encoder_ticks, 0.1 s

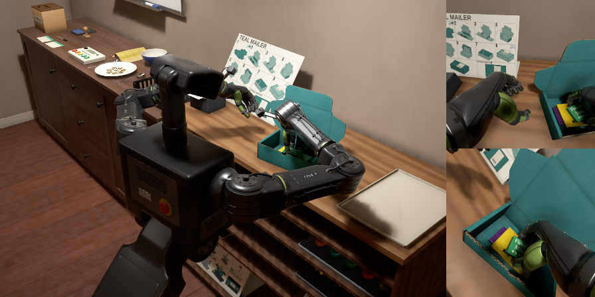R joints 84 24 -75 99 55 -83 57, 535 -21 44, 0 -1 -100, 97 26 0, 41, tips 15 18 125, 21 74 126, 4 74 126, -12 74 122, -27 70 109. L joints 79 57 -61 111 68 -65 79, 544 172 135, 16 -58 -80, -97 -23 -3, 47, tips 15 -16 124, 21 -78 125, 4 -78 125, -13 -79 121, -27 -80 109. Torso joints 313. Base. Camera -675 -811 878, 64 59 -50, 67 -74 -1
3008,2322,1190,3172,2676,1104,2698,41,15,18,125,21,74,126,4,74,126,-12,74,122,-27,70,109,2949,2700,1357,3312,2818,1312,2948,47,15,-16,124,21,-78,125,4,-78,125,-13,-79,121,-27,-80,109,313,0,0,2048

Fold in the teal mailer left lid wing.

3008,2322,1190,3172,2676,1104,2698,26,16,33,122,21,66,124,4,69,124,-12,73,121,-27,70,109,2917,2681,1371,3245,2805,1376,2970,47,15,-17,124,21,-77,125,4,-77,125,-13,-79,121,-27,-80,109,313,0,0,2048
